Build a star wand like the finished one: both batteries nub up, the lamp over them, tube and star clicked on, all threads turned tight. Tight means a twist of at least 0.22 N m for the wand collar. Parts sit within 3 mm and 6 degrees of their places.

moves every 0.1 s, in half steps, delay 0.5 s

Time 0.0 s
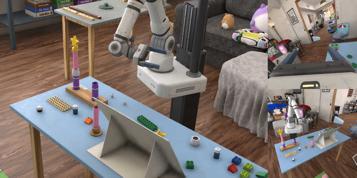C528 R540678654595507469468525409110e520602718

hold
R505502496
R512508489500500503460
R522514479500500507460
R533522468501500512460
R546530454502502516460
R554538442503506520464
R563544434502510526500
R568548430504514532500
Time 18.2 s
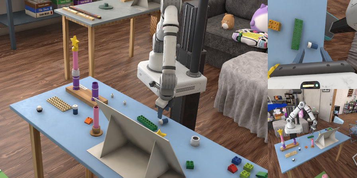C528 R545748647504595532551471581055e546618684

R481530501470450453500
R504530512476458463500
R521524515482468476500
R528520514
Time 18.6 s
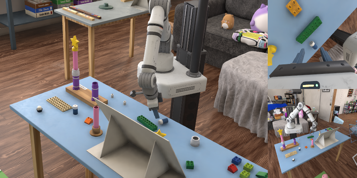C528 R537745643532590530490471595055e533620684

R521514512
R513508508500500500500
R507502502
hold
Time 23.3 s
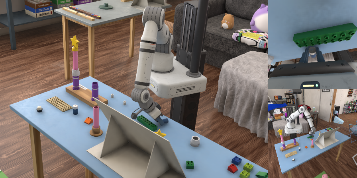C528 R544763649550582529450500587025e526633674

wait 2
R500490500
R498478501498500501500
R495460504496502505500
R489448506496504511500
R471436514493508520500
R451432524491514532500
R431430534486522542500
R418430540484526552500
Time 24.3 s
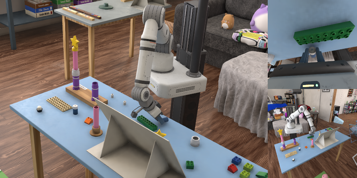C528 R544760649549582528450500587025e526631675

R407432546485530561500
R401434548487532567500
R398436548489534570500
R398436550491534572500
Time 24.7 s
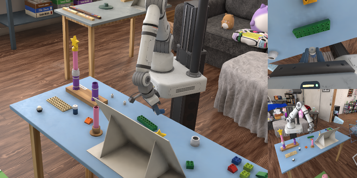C528 R535746653533593517460497591025e529614692

R396436554492536573500
R394436555495538574500
R394436555498538571500
R394438555501536566500
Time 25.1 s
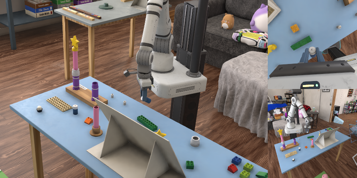C528 R518734661499600506479494598025e534602709

R401448558506534558500
R409460555507532550500
R423482544506528538500
R436502535506522528500
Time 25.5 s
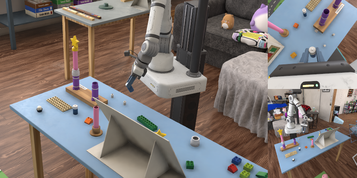C528 R498722673453588507507495600025e539596723

R457518522505512516500
R474522512
R489516506
R494510502
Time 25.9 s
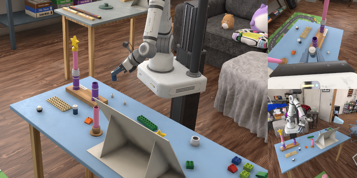C528 R479712684428565523530499595025e537597722

hold
hold
hold
R494502502
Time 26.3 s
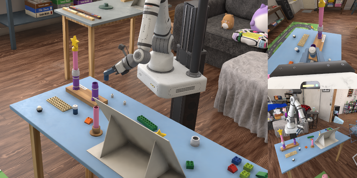C528 R470716688424558530537500593025e532601713

R486506508
R478508511
R472508513
R466510515
R461514518
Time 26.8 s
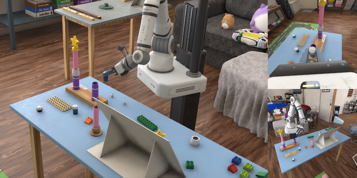C528 R470716688424558530537500593025e531601713

R461514518
R466512515
R474508512
R483508510
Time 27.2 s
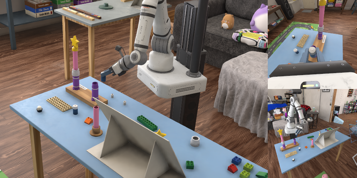C528 R465718690424558530537500593025e527602712

R491508504
R497506502
hold
R500500500
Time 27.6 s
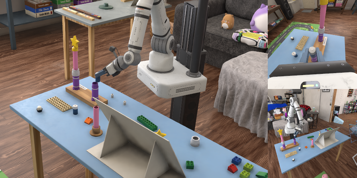C528 R458721694424558530538500593025e523604712

hold
hold
R500502500
R500506500
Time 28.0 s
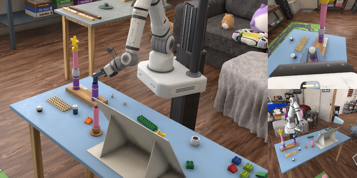C528 R456722695424558530537500593025e521604711

R500510500
R500510500
R500510500
R500510500
R500512500
R500512500
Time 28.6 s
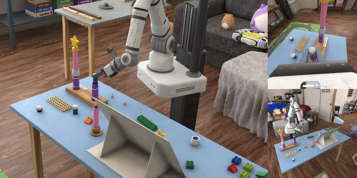C528 R456723695424558530537500593025e521605710

R500510500
R500510500
R500510500
R500510500
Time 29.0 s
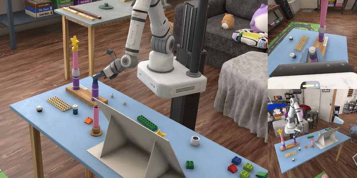C528 R456726695424558530537500593025e520606708

R500510500500500500515
R500512500
hold
R500504500
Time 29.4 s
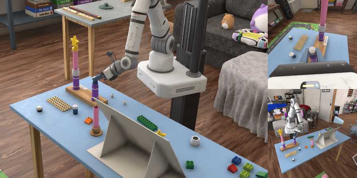C528 R456728695424558530537500593025e518608706

hold
hold
hold
hold
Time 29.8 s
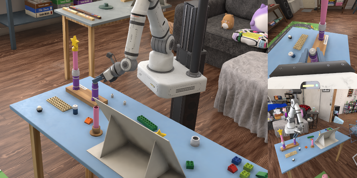C528 R456730695424558531538500593038e517609704

R508492497
R512484493499498498515
R511474484498492494500
R505468476497488490500
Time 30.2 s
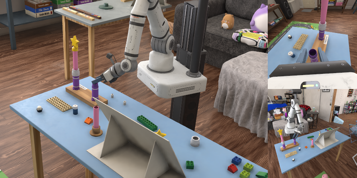C528 R456730695424558531537500593040e517609704

R490472463495484484500
R474482452493482478500
R462496448493480473500
R457506445493480470500
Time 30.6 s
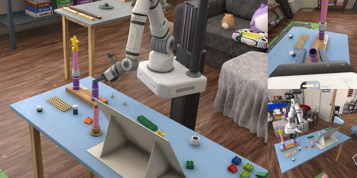C528 R458728693425559528535500594052e520607707

R455514446493478468500
R455520446495478466500
R455528449496478468500
R459534451497480470500
